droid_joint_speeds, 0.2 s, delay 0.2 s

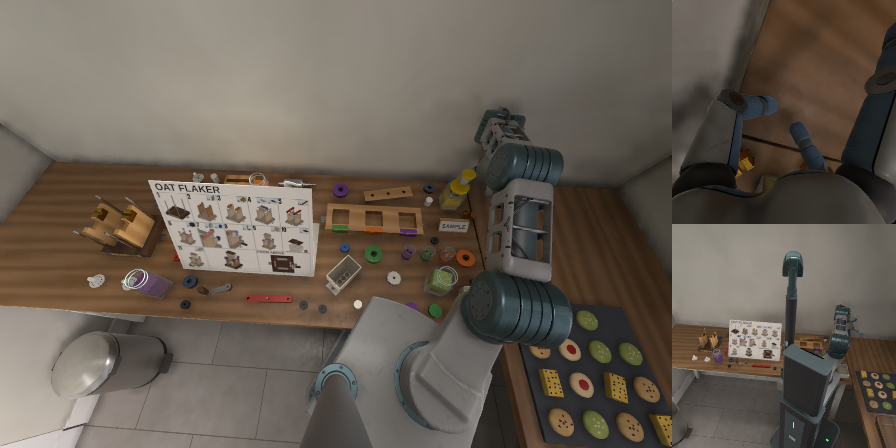R joints 7 -28 67 51 40 59 155, 739 32 46, 8 -33 -94, -98 -18 -2, 30, tips 0 -24 157, 124 0 138, 0 25 158, -124 0 138. Torso joints 584. Base. Head 34 62. Camera -6 199 757, 39 26 -88, 56 -83 0

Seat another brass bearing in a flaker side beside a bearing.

[-0.05, 0.14, 0.05, -0.11, 0.03, 0.01, -0.12, 0.82, 0.000, 0.000, 0.000, 0.000, 0.000, 0.000, 0.000, 0.000, 0.000, 0.000, 0.000, 0.000, 0.000, 0.000, 0.000, 0.00, 0.00, 0.00]
